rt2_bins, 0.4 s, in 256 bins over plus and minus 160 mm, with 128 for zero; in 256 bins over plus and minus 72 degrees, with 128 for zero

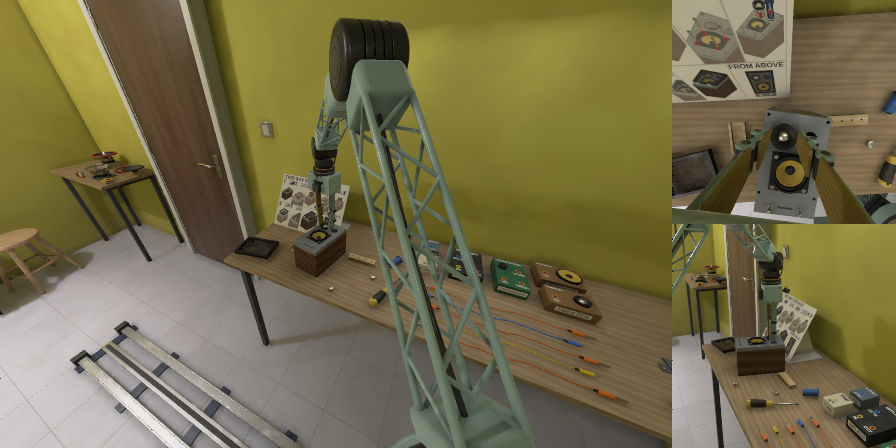R 894 -137 168, -1 0 -100, -87 -49 0, 48. Base. Head -24 32. Camera 62 174 722, 77 -34 -54, -40 -92 0

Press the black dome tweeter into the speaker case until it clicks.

0 128 128 117 128 128 128 200 128 128 128 128 128
